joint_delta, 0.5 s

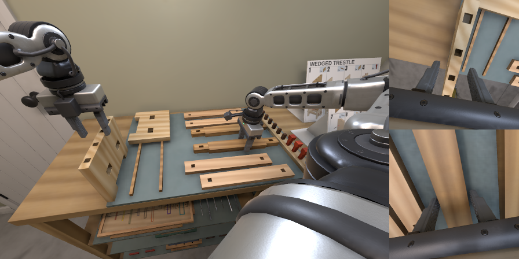R joints 72 100 -93 110 86 -70 -45, 286 -488 30, -1 0 -100, 82 -57 0, 55. L joints 102 -3 -94 56 -77 93 -153, 504 -49 205, 0 0 -100, -54 -84 0, 50. Torso joints 458. Base. Camera 104 -56 461, 57 -51 -64, -66 -75 0

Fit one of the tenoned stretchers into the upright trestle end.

R500501501501500498500479 L500500500501500499500500 B500500500
